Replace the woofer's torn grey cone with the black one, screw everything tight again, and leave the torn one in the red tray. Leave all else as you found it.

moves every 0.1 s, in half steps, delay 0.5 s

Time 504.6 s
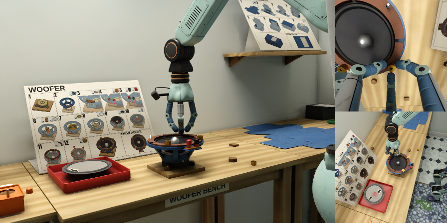C507 R508549523500600500495500600023t500480647i517509646m483510647e556430476

R500500500500398500500
R500500500500396500500
R498500501500398500500
R500500500500396500500
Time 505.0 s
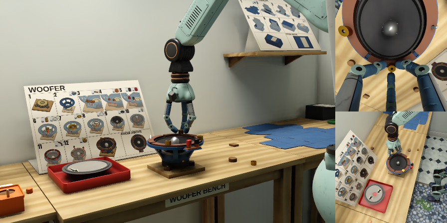C507 R508549523500600500426500567023t500480647i517509646m483510647e556430476

R500500500502396499500
R500500500502396499500
R500500500500398500500
R500500500500398500500
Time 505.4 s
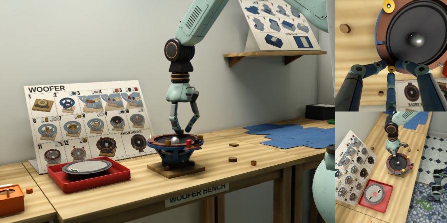C507 R508549523500600500400500495023t500480647i517509646m483510647e556430476

R500500500500396500500
R500500500500396500500
R500500500502398499500
R500500500502396499500
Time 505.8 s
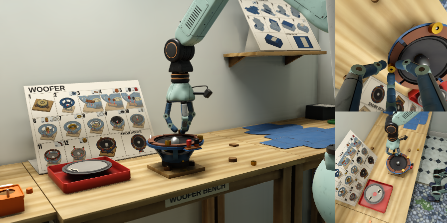C507 R508549523500600500433500426023t500480647i517509646m483510647e556430476

R500498500499402498500
R500500500500440500500
R500500500500480500500
hold
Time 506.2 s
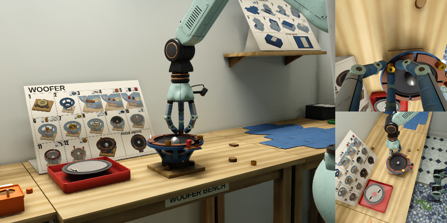C507 R508549523500600500504500400023t500480647i517509646m483510647e556430476

R500500500500500500500
Rt500505500i496498500m504497500
hold
Rt500505500i496498500m505497500
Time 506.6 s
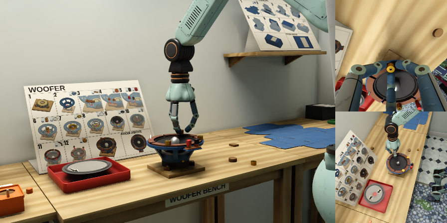C507 R508549523500600500557500418023t500480647i517509646m483510647e556430476

Rt500501500i496498500m505497500
R500500500500508500500i496498500m501500500
R500500500500544500500i496497500m500500499
R500500500500582500500t500504498i497498498m505497497
R500502500500600500500t500507497i493497496m510494495
